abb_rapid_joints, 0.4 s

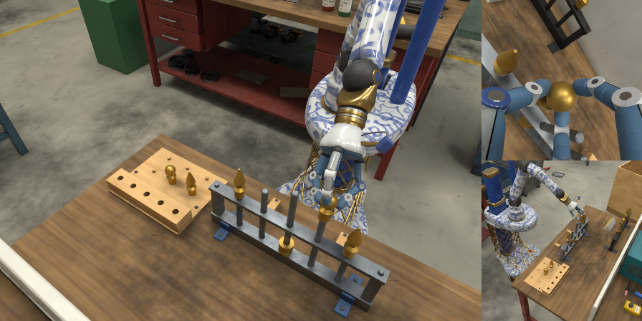R joints -31 14 -18 114 42 2 35, 633 138 268, 77 15 -62, 37 -89 25, 27, tips 0 -22 147, 19 11 146, -18 10 146. Torso joints 486. Base. Camera 1081 213 777, -61 -38 -69, -53 85 0
MoveAbsJ [-30.9,14.2,-18.4,113.8,41.8,1.7,34.7], vmax, fine, tool0;
g_MoveTo 27.0;
Set_thumb [0.0,-21.8,146.7];
Set_index [19.1,10.8,145.7];
Set_middle [-17.9,10.3,146.3];
Set_torso [485.7];
Set_base [0.0,0.0,0.0];

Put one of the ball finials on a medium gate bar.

MoveAbsJ [-27.9,14.5,-15.9,113.3,42.5,3.1,34.2], vmax, fine, tool0;
g_MoveTo 12.5;
Set_thumb [0.0,-8.2,140.9];
Set_index [6.0,2.1,138.8];
Set_middle [-1.8,0.2,137.5];
Set_base [0.0,-0.1,0.0];
